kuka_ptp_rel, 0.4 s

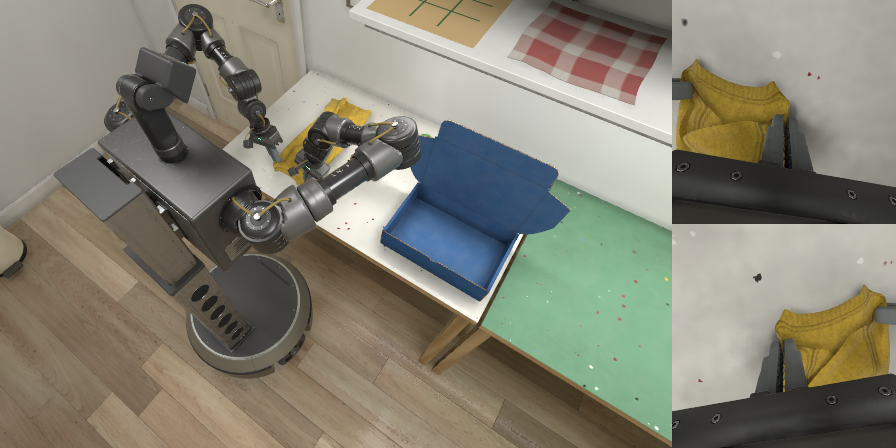R joints 100 22 -111 127 -53 -6 9, 395 -67 17, -1 31 -95, -4 95 31, 4. L joints 101 23 -113 130 -52 -9 15, 389 77 17, 2 -31 -95, -4 95 -31, 4. Torso joints 608. Base. Camera -158 -668 1060, 39 33 -86, 64 -77 -1

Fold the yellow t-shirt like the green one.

R: PTP_REL {A1 -0.72, A2 1.13, A3 0.33, A4 -0.16, A5 1.07, A6 0.18, A7 -1.30}
R: GRIP(0.0)
L: PTP_REL {A1 -1.10, A2 1.82, A3 0.36, A4 0.18, A5 1.42, A6 -0.57, A7 -1.93}
L: GRIP(5.1)
